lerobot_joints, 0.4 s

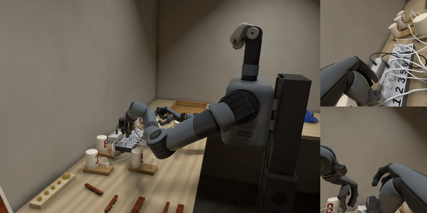R joints -20 34 -24 126 -70 -28 124, 505 -162 184, 80 37 -47, 59 -41 69, 12, tips 17 27 108, 26 66 109, 6 44 74, -13 40 66. L joints 54 22 -57 85 31 -56 34, 655 -91 105, 15 -7 -99, -80 58 -16, 19, tips 17 -29 124, 25 -65 125, 6 -65 125, -13 -40 67. Torso joints 692. Base. Camera 76 1051 607, 31 -91 -26, -94 -33 3
{"right_j1.pos": -19.8, "right_j2.pos": 34.2, "right_j3.pos": -23.7, "right_j4.pos": 125.9, "right_j5.pos": -70.1, "right_j6.pos": -28.2, "right_j7.pos": 123.9, "right_grip.pos": 12, "right_thumb_x.pos": 17.2, "right_thumb_y.pos": 26.7, "right_thumb_z.pos": 107.6, "right_index_x.pos": 25.7, "right_index_y.pos": 66.1, "right_index_z.pos": 108.8, "right_middle_x.pos": 5.6, "right_middle_y.pos": 44.0, "right_middle_z.pos": 74.4, "right_ring_x.pos": -13.1, "right_ring_y.pos": 40.3, "right_ring_z.pos": 66.3, "left_j1.pos": 53.9, "left_j2.pos": 21.7, "left_j3.pos": -57.4, "left_j4.pos": 85.0, "left_j5.pos": 31.0, "left_j6.pos": -55.6, "left_j7.pos": 34.2, "left_grip.pos": 20, "left_thumb_x.pos": 17.0, "left_thumb_y.pos": -29.1, "left_thumb_z.pos": 123.8, "left_index_x.pos": 25.1, "left_index_y.pos": -64.5, "left_index_z.pos": 124.8, "left_middle_x.pos": 5.6, "left_middle_y.pos": -64.8, "left_middle_z.pos": 124.8, "left_ring_x.pos": -13.1, "left_ring_y.pos": -40.4, "left_ring_z.pos": 67.0, "t1.pos": 692.5, "forward.pos": 0.0, "left.pos": 0.0, "turn_left.pos": 0.0}

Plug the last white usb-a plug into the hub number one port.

{"right_j1.pos": -19.8, "right_j2.pos": 34.2, "right_j3.pos": -23.7, "right_j4.pos": 125.9, "right_j5.pos": -70.1, "right_j6.pos": -28.2, "right_j7.pos": 123.9, "right_grip.pos": 13, "right_thumb_x.pos": 17.2, "right_thumb_y.pos": 25.9, "right_thumb_z.pos": 107.8, "right_index_x.pos": 26.0, "right_index_y.pos": 66.5, "right_index_z.pos": 108.9, "right_middle_x.pos": 5.6, "right_middle_y.pos": 44.1, "right_middle_z.pos": 74.2, "right_ring_x.pos": -13.3, "right_ring_y.pos": 40.4, "right_ring_z.pos": 65.7, "left_j1.pos": 56.1, "left_j2.pos": 23.5, "left_j3.pos": -55.5, "left_j4.pos": 88.8, "left_j5.pos": 33.6, "left_j6.pos": -59.7, "left_j7.pos": 34.2, "left_grip.pos": 44, "left_thumb_x.pos": 17.0, "left_thumb_y.pos": -15.7, "left_thumb_z.pos": 123.8, "left_index_x.pos": 26.1, "left_index_y.pos": -78.0, "left_index_z.pos": 124.8, "left_middle_x.pos": 5.6, "left_middle_y.pos": -77.8, "left_middle_z.pos": 124.8, "left_ring_x.pos": -13.2, "left_ring_y.pos": -40.4, "left_ring_z.pos": 67.0, "t1.pos": 692.3, "forward.pos": 0.0, "left.pos": 0.0, "turn_left.pos": 0.0}
